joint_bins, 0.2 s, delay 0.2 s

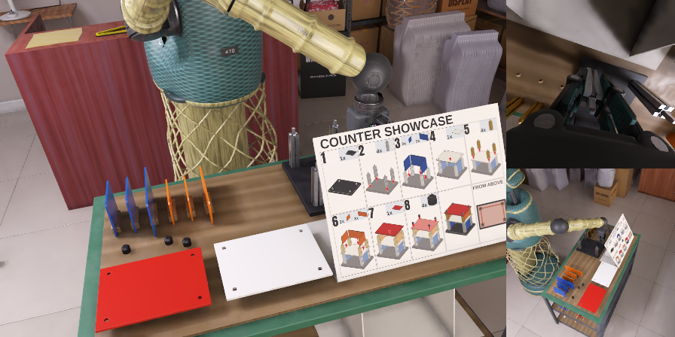R joints 117 4 49 87 -55 -57 71, 761 125 899, 0 0 -100, -15 -99 0, 22. Torso joints 612. Camera 1474 -425 1491, -78 29 -56, 39 92 -8

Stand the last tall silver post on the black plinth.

127 128 127 128 128 129 128 29 128
